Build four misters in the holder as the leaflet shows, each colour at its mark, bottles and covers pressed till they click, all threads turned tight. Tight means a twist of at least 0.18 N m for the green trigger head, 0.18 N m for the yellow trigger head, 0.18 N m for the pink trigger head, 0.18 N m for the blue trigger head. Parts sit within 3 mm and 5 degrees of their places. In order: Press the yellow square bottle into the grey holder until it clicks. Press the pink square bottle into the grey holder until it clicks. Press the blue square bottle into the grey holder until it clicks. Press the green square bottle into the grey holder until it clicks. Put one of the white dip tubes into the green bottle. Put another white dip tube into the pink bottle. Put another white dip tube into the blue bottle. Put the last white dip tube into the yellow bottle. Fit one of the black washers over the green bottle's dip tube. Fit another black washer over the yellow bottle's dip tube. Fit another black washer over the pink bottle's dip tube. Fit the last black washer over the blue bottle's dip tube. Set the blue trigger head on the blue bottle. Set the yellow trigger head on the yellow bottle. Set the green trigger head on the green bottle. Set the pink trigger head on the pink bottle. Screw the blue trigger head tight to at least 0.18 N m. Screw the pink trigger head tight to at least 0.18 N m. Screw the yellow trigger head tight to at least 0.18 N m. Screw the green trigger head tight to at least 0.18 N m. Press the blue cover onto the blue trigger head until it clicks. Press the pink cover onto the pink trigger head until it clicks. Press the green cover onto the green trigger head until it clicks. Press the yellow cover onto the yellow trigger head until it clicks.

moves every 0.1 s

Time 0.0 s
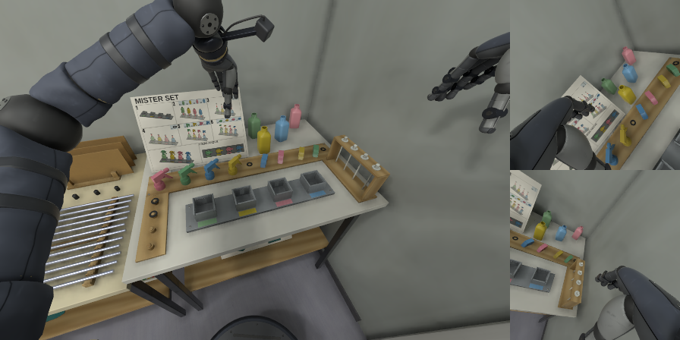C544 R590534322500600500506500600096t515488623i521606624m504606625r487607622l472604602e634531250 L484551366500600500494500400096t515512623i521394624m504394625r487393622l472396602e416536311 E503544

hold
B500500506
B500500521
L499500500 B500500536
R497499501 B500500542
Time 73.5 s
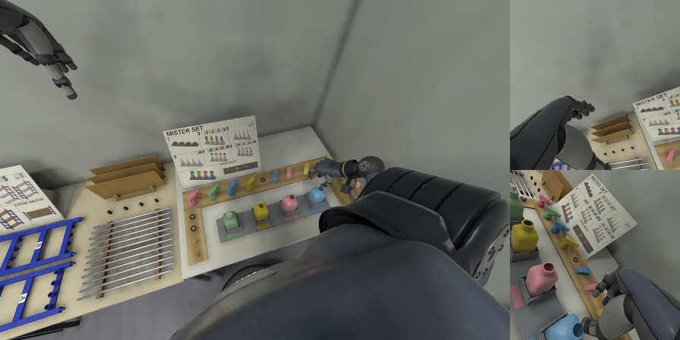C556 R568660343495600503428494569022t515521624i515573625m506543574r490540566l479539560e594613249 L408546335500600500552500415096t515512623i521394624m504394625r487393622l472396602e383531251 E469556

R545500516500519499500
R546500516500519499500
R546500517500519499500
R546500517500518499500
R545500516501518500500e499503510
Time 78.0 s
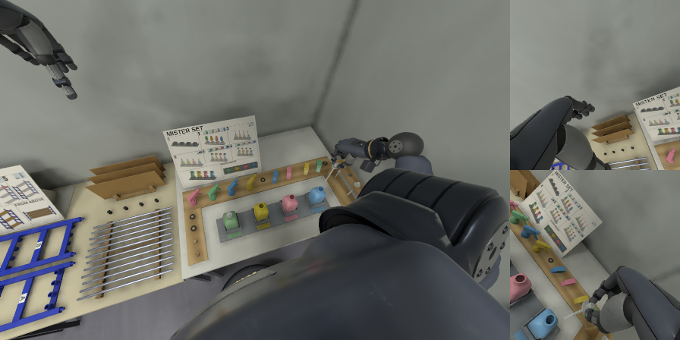C556 R573632344498600505439495579001t515535625i516556626m506545563r490543556l478542551e601608250 L408546335500600500552500415096t515512623i521394624m504394625r487393622l472396602e383531251 E469556

R452504480500482501500
R451504480500483501500
R451503481499483500500
R453504482499483500500e497505507
R457506483500485501500e495507507
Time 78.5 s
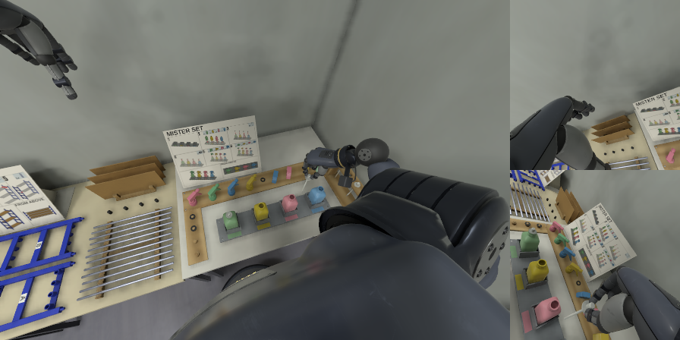C556 R547634333497600503417496556001t515535625i516556626m506545563r490543556l478542551e600609251 L409546335500600500552500415096t515512623i521394624m504394625r487393622l472396602e383531251 E469556

R468508487500489501500e495505504
R480509492500493500500
R491506496
R498502498500499501500
R500500500
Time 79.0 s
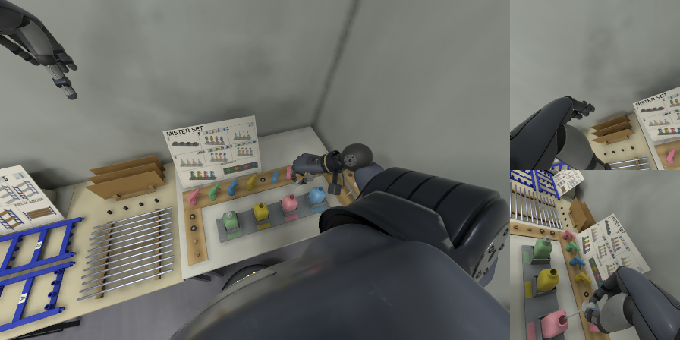C556 R539637330496600503412495548001t515535625i516556626m506545563r490543556l478542551e598611252 L409546335500600500552500415096t515512623i521394624m504394625r487393622l472396602e383531251 E469556

hold
R500502500
R500511500
R500522500
R501532500499500499500
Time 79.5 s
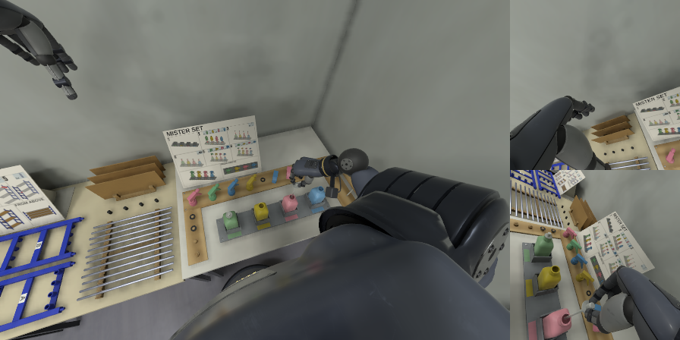C556 R539644330496600503412495548001t515535625i516556626m506545563r490543556l478542551e597611250 L408546335500600500552500415096t515512623i521394624m504394625r487393622l472396602e383531251 E469556

R501537500
R500539500
R500537500e490507494
R500530500500500500500e491506496
R500522500e493504498
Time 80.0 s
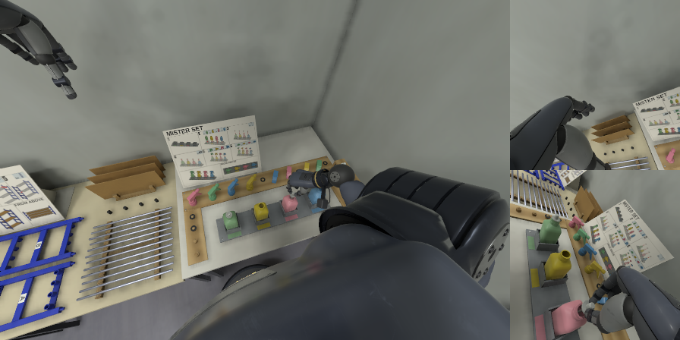C556 R540663330496600501412496548001t515535625i516556626m506545563r490543556l478542551e593614247 L408546335500600500552500415096t515512623i521394624m504394625r487393622l472396602e383531251 E469556

R500517500
R501513500
R500507500
hold
hold
R500502500
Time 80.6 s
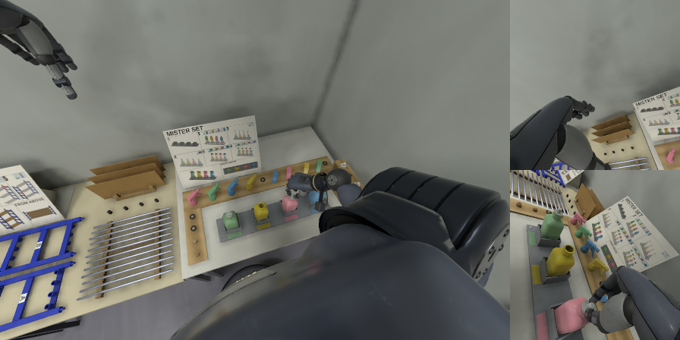C556 R540667330497600502412496548001t515535625i516556626m506545563r490543556l478542551e591615247 L409546335500600500552500415096t515512623i521394624m504394625r487393622l472396602e383531251 E469556

Rt502509497i501491497
R500500500t501503499i501497499
R500499500t500499500i500501500
R500498500t500498500i500502500
R501496500t500497500i499503500
R503488501500501500500t500496500i499504500
R508481505500503500500t500489500i499512500m500498503r500498504l500498504
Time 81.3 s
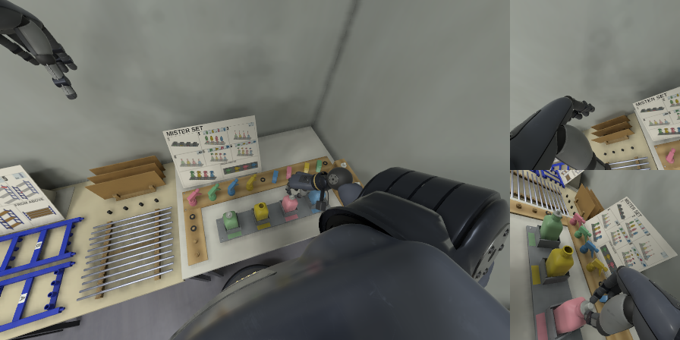C556 R540664330497600502413496549007t515531625i515560626m506545563r490543556l478542551e592614247 L408546335500600500552500415096t515512623i521394624m504394625r487393622l472396602e383531251 E469556

R523483515500509500500t500489500i499513500m500499503r500499503l500499503
R539490524500514500500t500492500m500499507r500498507l501498506e504498503
R546496529500517501500m500501505r500499504l500500503e502500504
R547499530500518500500m500500503r500500504l500500503e502501507
R547499530500518500500m500500502r500500502l500500502e502501510
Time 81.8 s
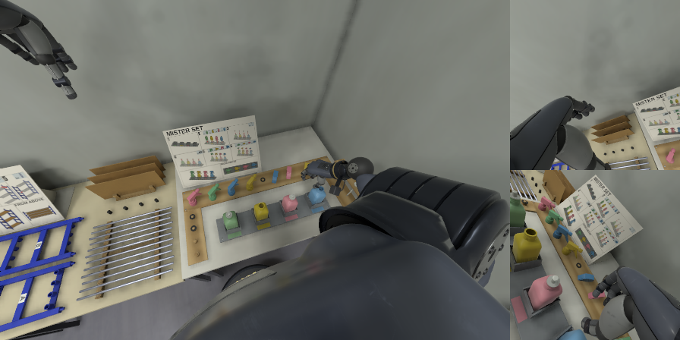C556 R560659343496600503428496569023t515521625i515573626m506544570r490541563l478540557e594613249 L408546335500600500552500415096t515512623i521394624m504394625r487393622l472396602e383531251 E469556

R548499529501518500500m500500502r500500502e501501512
R548500529501518499500m500500502e501501514
R547500529500517499500m500500502r500500502l501500501
R547500530500517500500m500500502r500499501
R547501530501518500500m500500502r500499501
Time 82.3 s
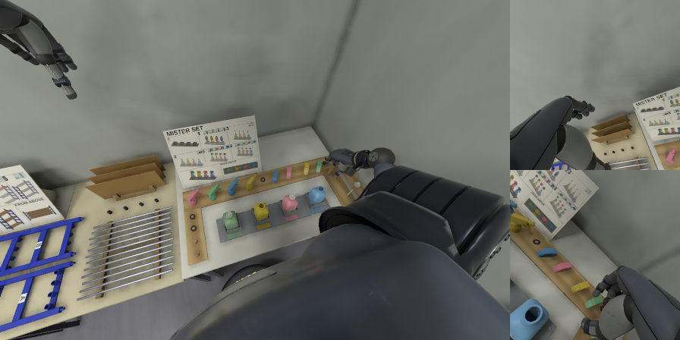C556 R586659359497600504454495589023t515520625i515573626m506543573r490541566l479540559e596613258 L408546335500600500552500415096t515512623i521394624m504394625r487393622l472396602e383531251 E469556

R546502529501518499500l500499501
R543503527500516499500
R533505520500512499500
R521508513501508499500
R509506506501504499500
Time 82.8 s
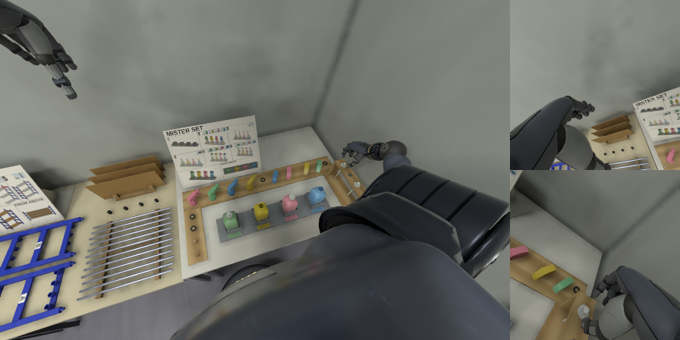C556 R606662371498600505478495598023t515520625i515573626m506543574r490540566l479539560e597613269 L408546335500600500552500415096t515512623i521394624m504394625r487393622l472396602e383531251 E469556

hold
hold
R500500499
R500501499t500505500i500493500
R500507500t500506500
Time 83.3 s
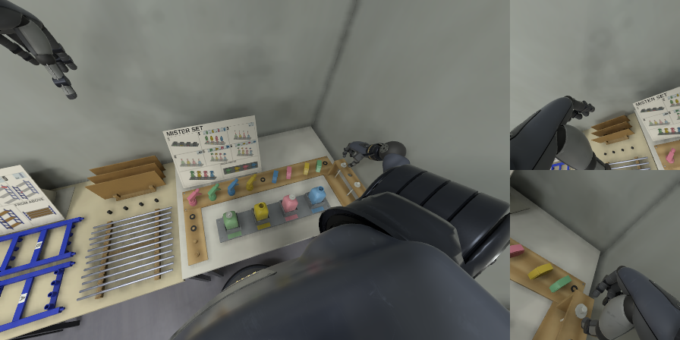C556 R606662372499600505479495598022t515521625i515572626m506543574r490540566l479539560e597613269 L408546335500600500552500415096t515512623i521394624m504394625r487393622l472396602e383531251 E469556

R500512500t500506500i500492500
R500514500t500505500i501492500
R499513499t500505500i501492500
R499508499t500505500i501492500
Rt500505500i501492500
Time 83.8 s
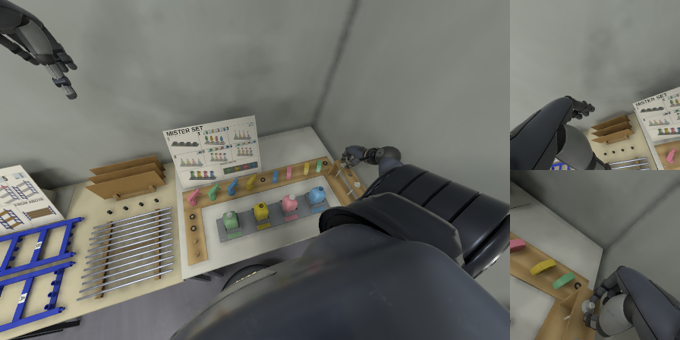C556 R606669372499600505479495598006t515530625i516559626m506543574r490540566l479539560e595614270 L408546335500600500552500415096t515512623i521394624m504394625r487393622l472396602e383531251 E469556

Rt500505499i501492499
Rt500506500i501497499
Rt500502499i501494498
Rt500506498i501490497m500500499r500500499l500500499
Rt501510496i502485495m500500497r500500497l501500497
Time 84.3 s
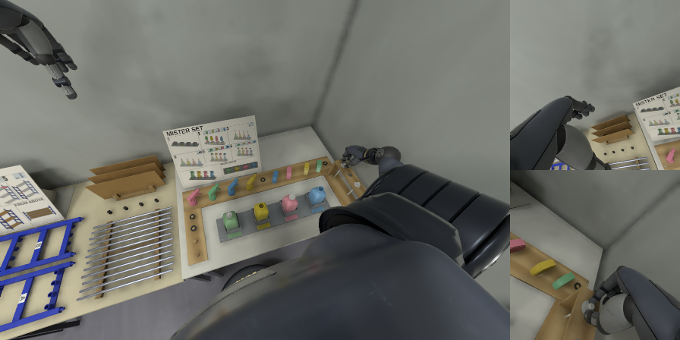C556 R606669372499600505479495598002t515533625i516556626m506543574r490540566l479539559e595614270 L409546335500600500552500415096t515512623i521394624m504394625r487393622l472396602e383531251 E469556

Rt501512496i502484495
Rm500500497r500500497l501501497
Rm500500497r500500497l501500497
Rt501509497i502489496r500500498l500500498
Rt501503499i501496499m500500501r500500501l500500501
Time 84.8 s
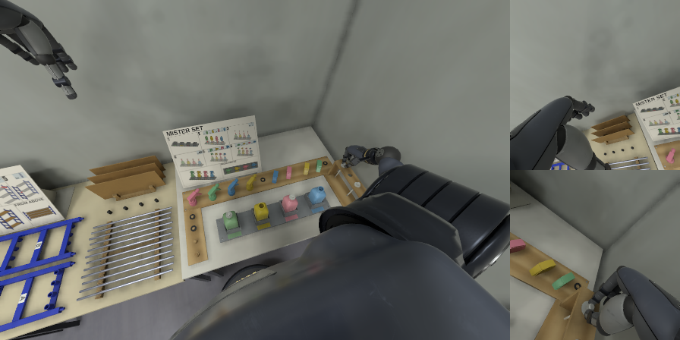C556 R606669372499600505479495598001t515533624i516555626m507544569r490540561l479539555e595614270 L408546335500600500552500415096t515512623i521394624m504394625r487393622l472396602e383531251 E469556

R501499499t500499500i500501500l500500502
R501498499t500498500i500502500m500500502
R500496500t500497500i499503500
R500492500t500496500i499503500
R500488500t500489500i499514499m500500502r500500502l500500501
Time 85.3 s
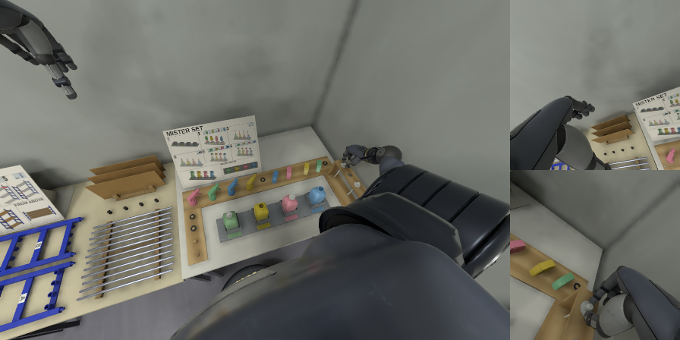C556 R606667372499600505479495598006t515530624i516559627m507544571r490540563l479539557e595614270 L408546335500600500552500415096t515512623i521394624m504394625r487393622l472396602e383531251 E469556

R500488500t500488500i499515498l500500502
R500489500t501492500i500512499m500500502
R500493500t500499500r500500501l500500502
R500497500t500501500i500501500m500500501r500500501
hold
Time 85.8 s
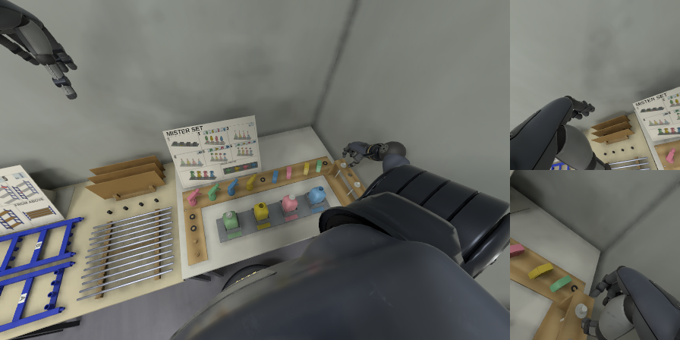C556 R606662372499600505479495598023t515521624i515573625m507543574r490540566l479539559e597613269 L408546335500600500552500415096t515512623i521394624m504394625r487393622l472396602e383531251 E469556

hold
hold
R500506500t500504500i500496500
R500512499t500505500
R499515499i500495500
R499513500500501500500t500504500i500495500
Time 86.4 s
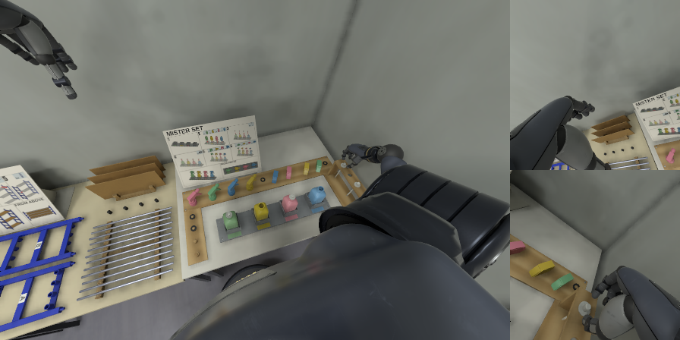C556 R606667371499600505479495598017t515525624i515569625m507543574r490540566l479539560e596614269 L408546335500600500552500415096t515512623i521394624m504394625r487393622l472396602e383531251 E469556

R499508500t500503500i500495500
Rt500503500i500495500
Rt500504500i500495500
Rt500504500i500495500
Rt500504500i501495500
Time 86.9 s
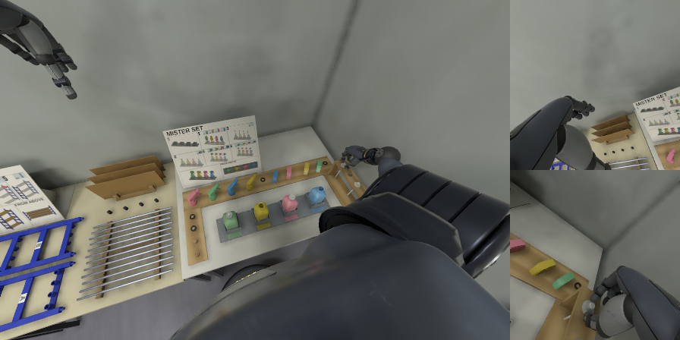C556 R606669371499600505480495598008t515530624i515562626m507543574r490540566l479539560e595614270 L408546335500600500552500415096t515512623i521394624m504394625r487393622l472396602e383531251 E469556

Rt500504500i501495500
Rt500504500i501495500
Rt500504500i500496500
Rt499500500i500498499
Rt500504499i501494498l500500499
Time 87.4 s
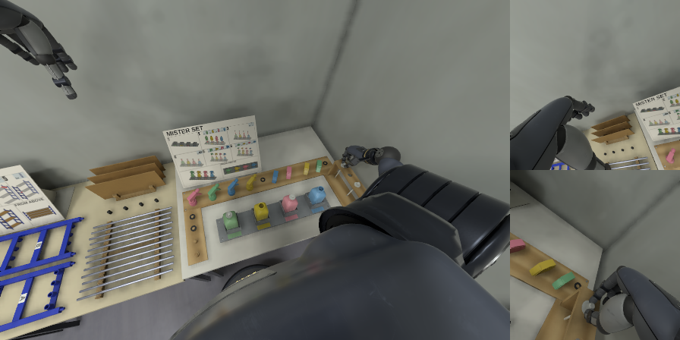C556 R606669371499600505480495598002t515534625i516558626m507543574r490540566l479539560e595614270 L408546335500600500552500415096t515512623i521394624m504394625r487393622l472396602e383531251 E469556

Rt501508497i502490496m500500497r500501498l500500497
Rt501511496i502488496r500500497l501500497
Rm500500497
Rt501511497m500500497r500500497l501501498
R500497499t501510497m500500497r500500497l501501498
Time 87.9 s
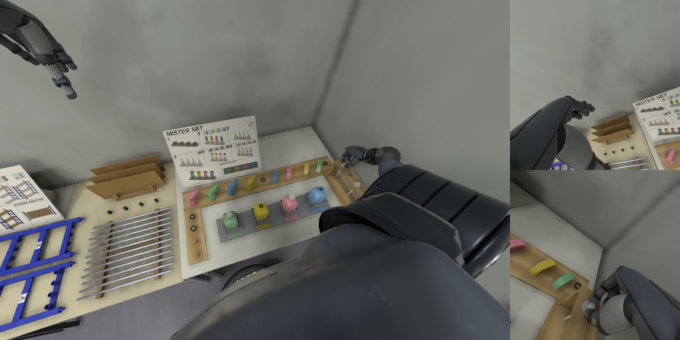C556 R606669371499600505480495598000t515535624i516556625m507544570r490540563l479539556e595614269 L408546335500600500552500415096t515512623i521394624m504394625r487393622l472396602e383531251 E469556

R500489499m500500497l500500498
R501478500m500500497r500500497l500500498e503498499
R501464500
R500453500m500500497r500501497l500501498
R499448500
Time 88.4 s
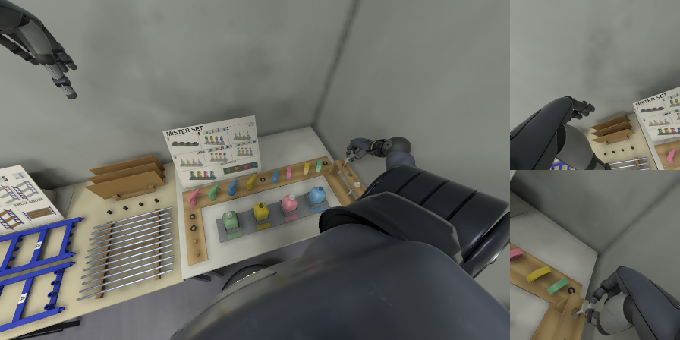C556 R606654371499600505480495598000t515535624i516556625m507544566r491540558l479540553e598612268 L408546335500600500552500415096t515512623i521394624m504394625r487393622l472396602e383531251 E469556

R497449498
R487460488499499500500t502511497m500501498r499501499l500501499
R476473477499498500500
R467485469500497500500
R462493465500497501500r500501499
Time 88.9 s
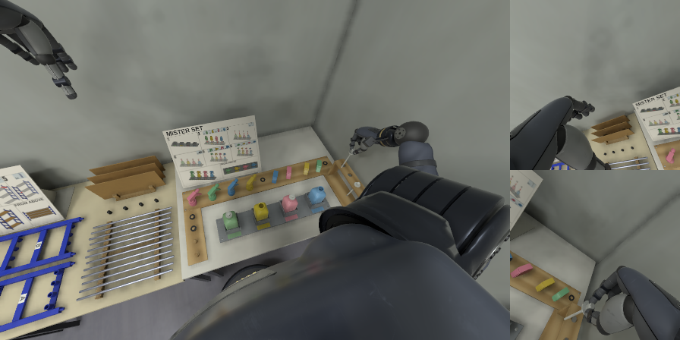C556 R597635363500600505478495597001t515535624i516556625m507545563r490542557l478542551e601609261 L408546335500600500552500415096t515512623i521394624m504394625r487393622l472396602e383531251 E469556

R461498463500497501500
R461499464
R462501465499498500500
R465502468499497500500
R474505476e485504478
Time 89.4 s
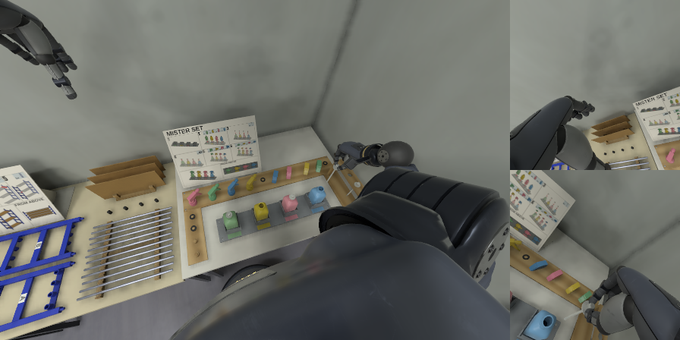C556 R577635344500600505473495596001t515535624i516556625m507545563r490542556l478542551e593613244 L408546335500600500552500415096t515512623i521394624m504394625r487393622l472396602e383531251 E469556

R483508484e487504485
R492506493500499501500e494502493
Re499500498
hold
R501500500499500500500
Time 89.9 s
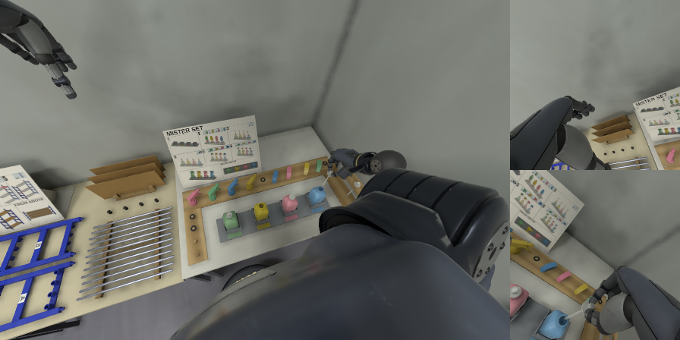C556 R572637340499600505472495596001t515535624i516556625m507545563r490542556l478542551e590614239 L409546335500600500552500415096t515512623i521394624m504394625r487393622l472396602e383531251 E469556

hold
hold
R500511500
R500523500
R500533500
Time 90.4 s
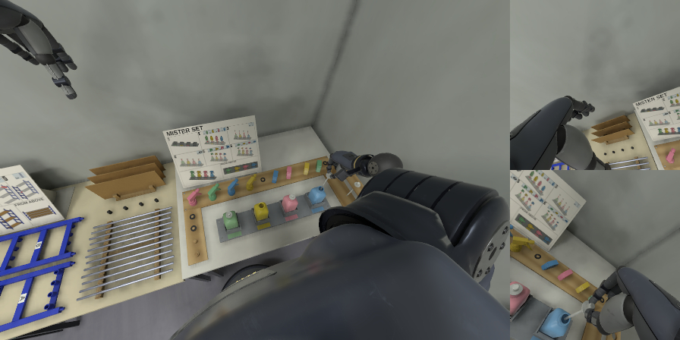C556 R572641340499600504472495596001t515535624i516556625m507545563r490542556l478542551e589614239 L409546335500600500552500415096t515512623i521394624m504394625r487393622l472396602e383531251 E469556

R500538500e495499492
R500539500e502495493
R501537499
R500530499
R500522499
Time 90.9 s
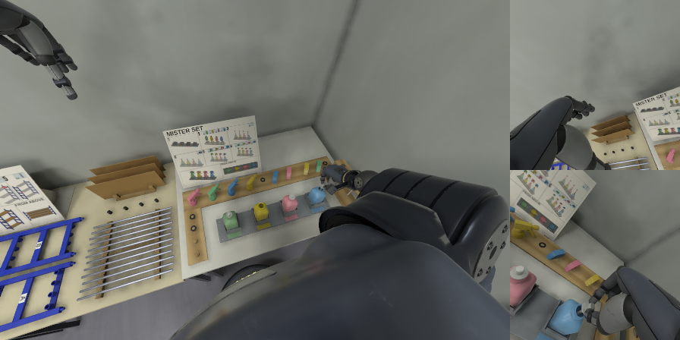C556 R572661339499600504472496596001t515535624i516556626m507545563r490542556l478542551e587614236 L408546335500600500552500415096t515512623i521394624m504394625r487393622l472396602e383532251 E469556

R500517500500500500500
R499513500e505499502
R500507500
hold
hold
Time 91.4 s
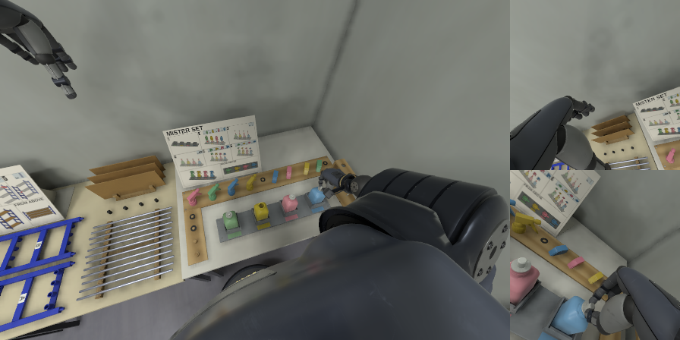C556 R572667340499600504472495596001t515535624i516556626m507545563r490542556l478542551e588614236 L408546335500600500552500415096t515512623i521394624m504394625r487393622l472396602e383531251 E469556

R500501500
Rt502508497i501492497
Rt500503499i500497499
R500500500t500499500i500501500
R500499500t500498500i500502500
R501497500t500497500i500503500
R504488500t500496500i499504500
R510481501t500489500i499513500m500499505r500500503l500499501
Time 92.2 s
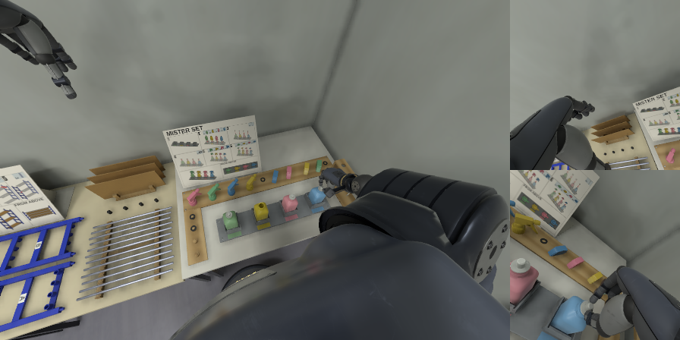C556 R573664339498600504472496596007t515531624i516560626m507545563r490542556l478542551e588613236 L408546335500600500552500415096t515512623i521394624m504394625r487393622l472396602e383531251 E469556

R528483504500501500500i499513500m500499504r500499504l501498506
R545489507500503500500m500499508r500498507
R554495508500503500500m499500506l500499503
R556499508501503500500m499500506r500499505l500500502
R556501508501503500500m500500502r500500502l500500502e516489510
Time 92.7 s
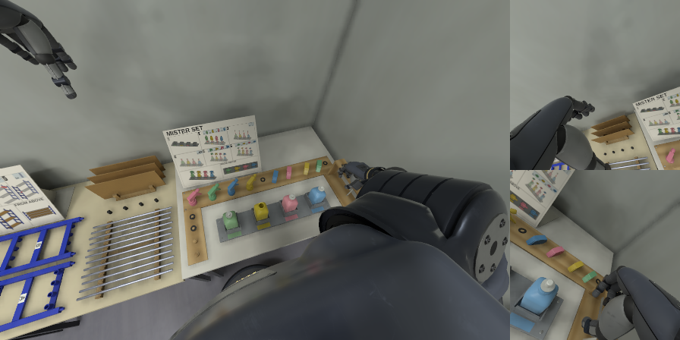C556 R596659343499600505476495597022t515521624i515573626m506543572r490540564l479539557e600605239 L408546335500600500552500415096t515512623i521394624m504394625r487393622l472396602e383531251 E469556

R552502507500503500500m500500502r500500502
R538505505500502500500l500500502
R524508503500502499500
R512506502
hold
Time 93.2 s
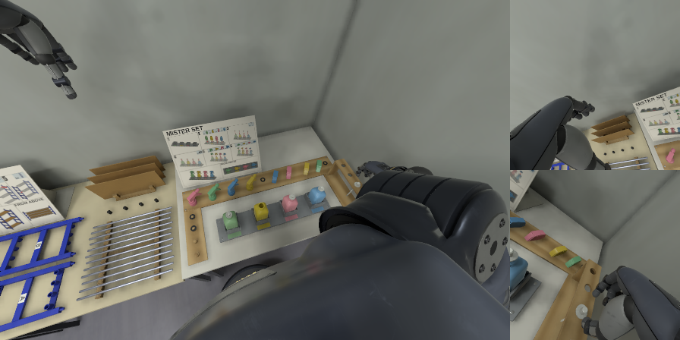C556 R614662345499600505480495598023t515521624i515573626m506543574r490540566l478539560e604603244 L408546335500600500552500415096t515512623i521394624m504394625r487393622l472396602e383531251 E469556

hold
hold
hold
R500506499t500503501i500495500
R500513499t500504501i500494500
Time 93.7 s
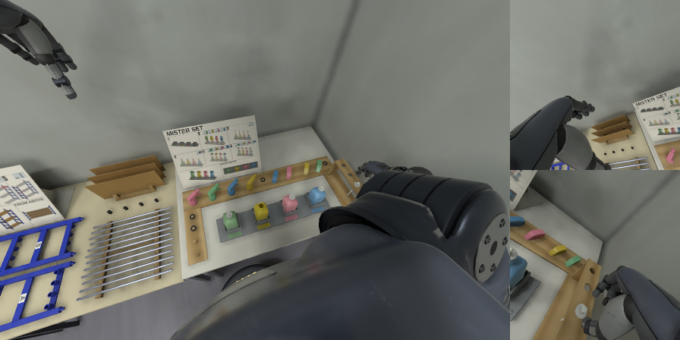C556 R614663345499600505480495598022t515521624i515572626m506543574r490540566l478539560e604603244 L408546335500600500552500415096t515512623i521394624m504394625r487393622l472396602e383531251 E469556

R500515500t500505500i500494500
R499513500t500506500i500494500
R499508499t500506500i500494500
R500503499t500505500i500494500
Rt500505500i500494500
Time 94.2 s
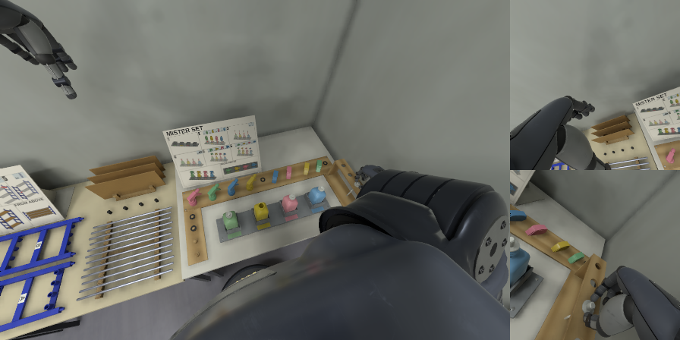C556 R614668345499600505480495598008t515530625i515563626m506543574r490540566l478539560e602605245 L408546335500600500552500415096t515512623i521394624m504394625r487393622l472396602e383531251 E469556

Rt500506500i501494500
Rt500506500i501493500
Rt500506500i501493500
Rt500504499i500495499
Rt501508497i501492496m500500498r500500499l501500499
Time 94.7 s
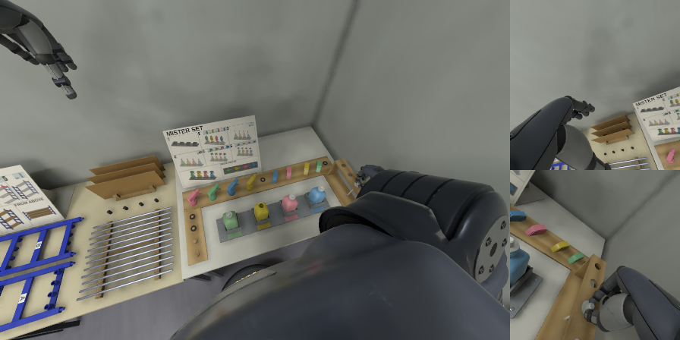C556 R614668345499600505480495598001t515534626i516557627m506543574r490540566l478539560e603605245 L409546335500600500552500415096t515512623i521394624m504394625r487393622l472396602e383531251 E469556

Rt501512495i502488494m500500497r500500497l501500497
Rt501513495i502488494m500500497
Rm500500497r500500497l501500497
Ri502488496m500500497r500500497l500500498
R500498500t502511497m500500497r500500497l500500498
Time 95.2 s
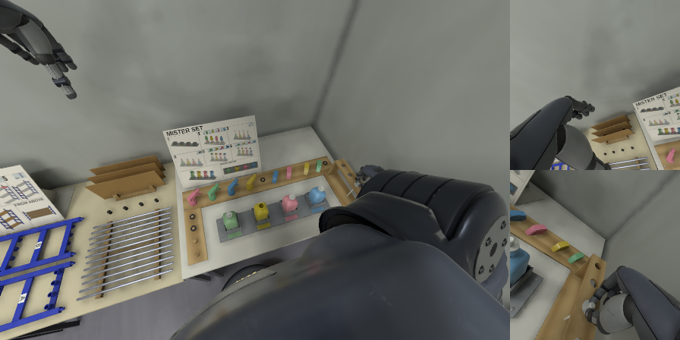C556 R614668345499600505480495598000t515536624i516557626m506544570r490540562l479539556e602605245 L408546335500600500552500415096t515512623i521394624m504394625r487393622l472396602e383531251 E469556

R500488500m500500497r500500497l500500498
R500476500
R500462500m500500497r500501497l500501498
R500451500
R500446499m500500497l500501498
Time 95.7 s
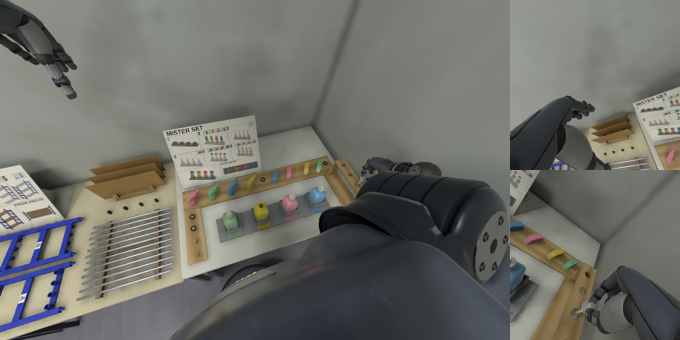C556 R614653345499600505480495598000t515535624i516557626m506544566r491540558l479540553e607600242 L408546335500600500552500415096t515512623i521394624m504394625r487393622l472396602e383531251 E469556

R498446499500499501500
R487451497500495501500m500501498r499501499l500501499e505492498
R474459494500490500500e499501499
R462475491500486500500e498502498
R453489489500482500500r500502499
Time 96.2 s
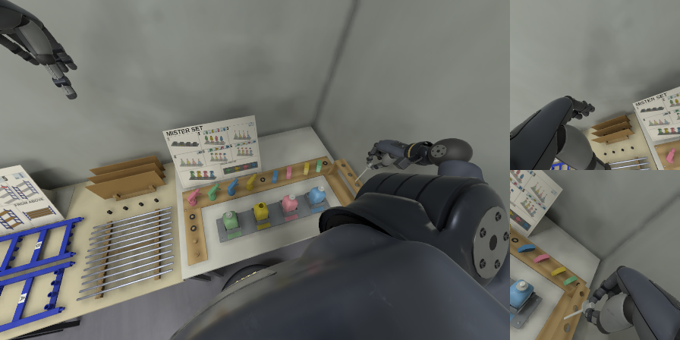C556 R604629343499600505467494594000t515535624i516557626m506545563r490541557l478542551e609596241 L408546335500600500552500415096t515512623i521394624m504394625r487393622l472396602e383531251 E469556

R450496488500481500500
R449499488500481501500
R449500488500481501500
R450500488500480500500
R450500488500480500500
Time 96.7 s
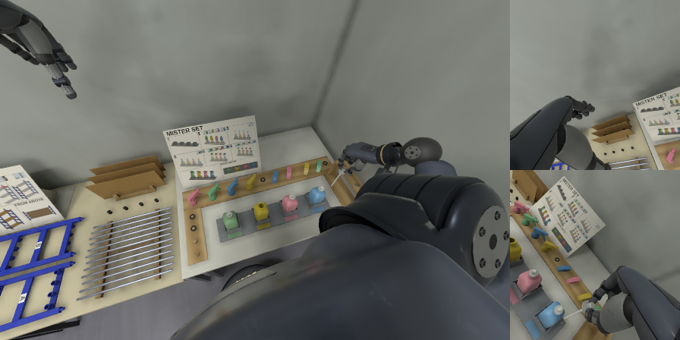C556 R576629336497600505436495576000t515535624i516557626m506545563r490543556l478542551e609595241 L408546335500600500552500415096t515512623i521394624m504394625r487393622l472396602e383531251 E469556

R449499488500481501500
R449499488500481501500
R449499488500481500500
R450499488499481500500
R450499488499481501500
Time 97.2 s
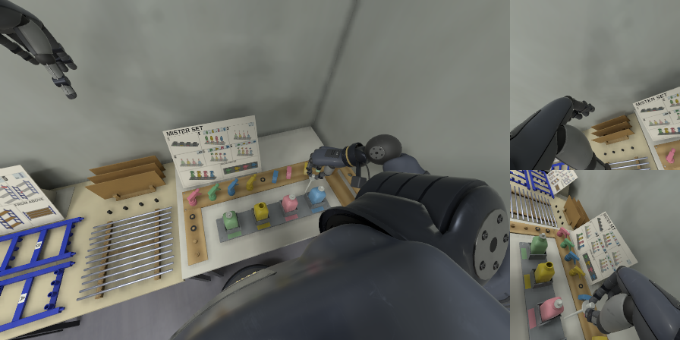C556 R548628329496600503413495549000t515535624i516557626m506545563r490543556l478542551e612596252 L409546335500600500552500415096t515512623i521394624m504394625r487393622l472396602e383531251 E469556

R450500488500481501500
R449499489500481501500
R448499489500481501500e493505549
R449501489500482500500e487508550
R451507489500482500500e482512546
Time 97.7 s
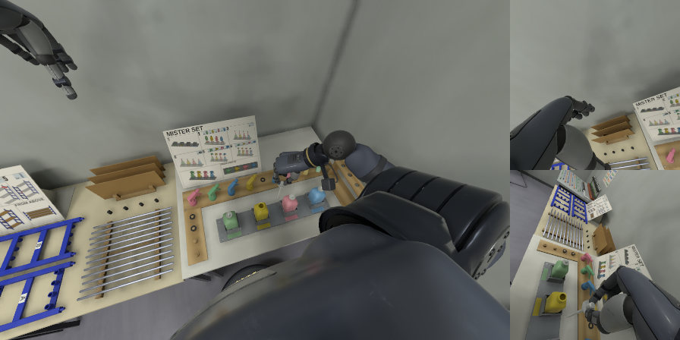C556 R521629323496600501401496515000t515535624i516557626m506545563r490543556l478542551e610598277 L409546335500600500552500415096t515512623i521394624m504394625r487393622l472396602e383531251 E469556

R456514490500484501500
R470518494500489501500
R485519497500495501500
R495512498
R500504499
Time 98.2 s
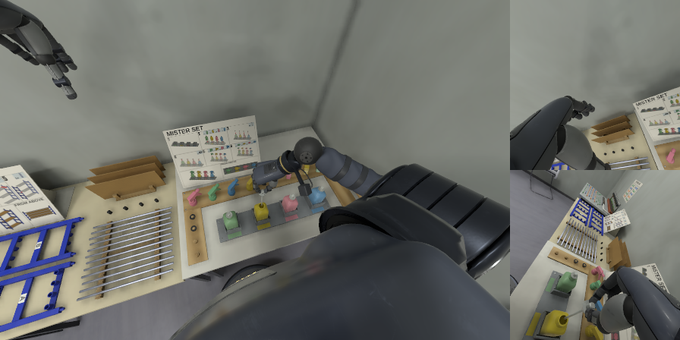C556 R507637320495600501400495497000t515535624i516557626m506545563r490543556l478542551e602604287 L409546335500600500552500415096t515512623i521394624m504394625r487393622l472396602e383531251 E469556

hold
hold
hold
hold
R500511500
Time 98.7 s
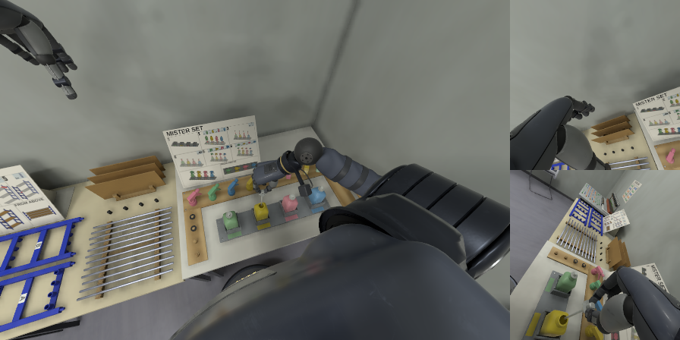C556 R507637320495600501400495498000t515535624i516557626m506545563r490543556l478542551e602604286 L409546335500600500552500415096t515512623i521394624m504394625r487393622l472396602e383531251 E469556

R500523500
R500532500
R500538500
R500540500
R500537500e493510489
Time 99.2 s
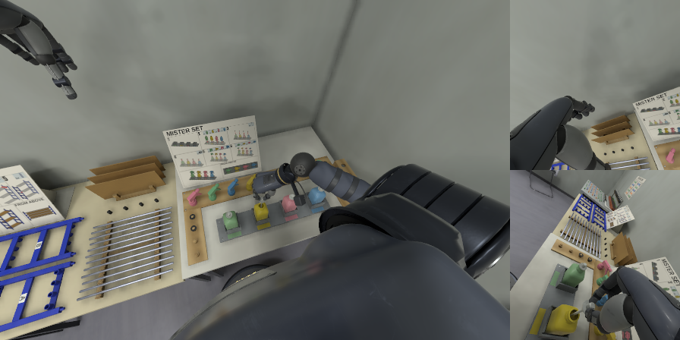C556 R507654320495600500400495498000t515535624i516557626m506545563r490543556l478542551e600607281 L408546335500600500552500415096t515512623i521394624m504394625r487393622l472396602e383531251 E469556

R500529500e493508491
R500522500e495505495
R500517500e496504497
R500514500e497504497
R500508500e498502498
